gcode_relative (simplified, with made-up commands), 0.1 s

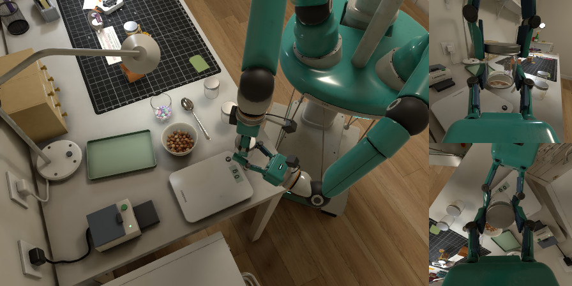R 528 -251 963, 0 0 -100, 99 10 0, 53. L 528 -257 918, -16 -97 18, -99 16 2, 49. Camera 961 -189 1720, -46 -16 -87, -35 94 1

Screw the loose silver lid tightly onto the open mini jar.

T1 G91 G1 X0.0 Y0.0 Z0.0 A0.1 B-0.4 C-0.1 S72.4
T2 G91 G1 X0.0 Y0.0 Z0.0 A0.0 B0.0 C0.0 S39.7
